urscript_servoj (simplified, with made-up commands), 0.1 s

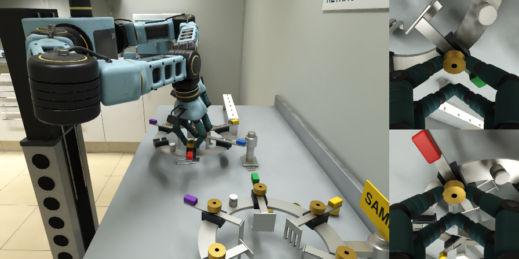R joints 82 66 -87 131 -97 75 94, 388 -166 130, 11 21 -97, -88 48 0, 18, tips 18 -17 130, 19 17 130, -19 5 126, -19 -4 126. L joints 98 22 -103 115 -97 89 -131, 393 53 130, 17 18 -97, -73 69 0, 18, tips 19 17 130, 19 -17 130, -19 -4 126, -19 5 126. Torso joints 705. Base. Camera 408 -861 452, -3 92 -39, 100 3 0
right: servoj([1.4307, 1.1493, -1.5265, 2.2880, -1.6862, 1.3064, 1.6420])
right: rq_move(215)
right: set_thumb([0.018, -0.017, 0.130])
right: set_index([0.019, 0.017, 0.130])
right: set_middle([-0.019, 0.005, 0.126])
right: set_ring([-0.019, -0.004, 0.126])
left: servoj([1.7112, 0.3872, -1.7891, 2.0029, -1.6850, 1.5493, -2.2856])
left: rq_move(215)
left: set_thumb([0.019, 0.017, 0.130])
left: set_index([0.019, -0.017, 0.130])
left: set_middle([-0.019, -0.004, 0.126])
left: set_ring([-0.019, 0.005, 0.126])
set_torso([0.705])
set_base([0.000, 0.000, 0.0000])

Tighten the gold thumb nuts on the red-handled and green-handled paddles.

right: servoj([1.4293, 1.1489, -1.5234, 2.3098, -1.7306, 1.3129, 1.7999])
right: rq_move(248)
right: set_thumb([0.019, 0.017, 0.109])
right: set_index([0.018, -0.030, 0.092])
right: set_middle([-0.019, -0.029, 0.097])
right: set_ring([-0.019, 0.030, 0.097])
left: servoj([1.7118, 0.3891, -1.7878, 2.0043, -1.6857, 1.5470, -2.2943])
left: rq_move(248)
left: set_thumb([0.018, -0.017, 0.111])
left: set_index([0.020, 0.030, 0.090])
left: set_middle([-0.019, 0.028, 0.098])
left: set_ring([-0.019, -0.027, 0.098])
set_base([0.000, 0.000, 0.0002])
